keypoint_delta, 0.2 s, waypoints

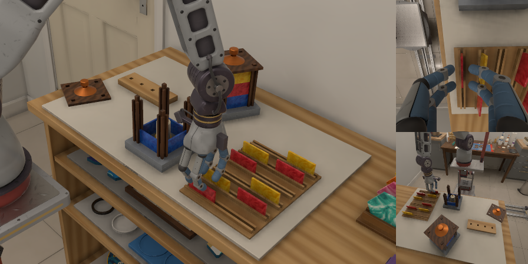R 46 687 818, 0 100 0, 68 0 73, 25, tips 19 -21 147, 18 20 146, -18 20 147, -18 -20 146. Camera 1624, 3 57 82, 100 -5 0

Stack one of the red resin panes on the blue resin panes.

R500500499503499506497499499i500500500m500500500r500500500
